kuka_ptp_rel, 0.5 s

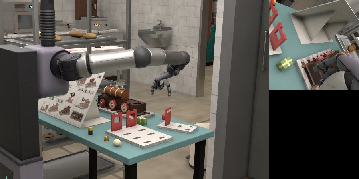R joints 105 44 63 59 -37 -91 -108, 528 -221 158, 3 1 -100, -44 90 -1, 48, tips 13 -2 104, 13 81 106, 5 37 62, -9 34 55. Torso joints 829. Base. Camera -837 -1593 615, 64 73 -22, 76 -65 2

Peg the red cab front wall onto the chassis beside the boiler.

PTP_REL {A1 -3.66, A2 0.14, A3 -1.05, A4 -5.36, A5 1.64, A6 0.22, A7 -2.68}
GRIP(47.6)
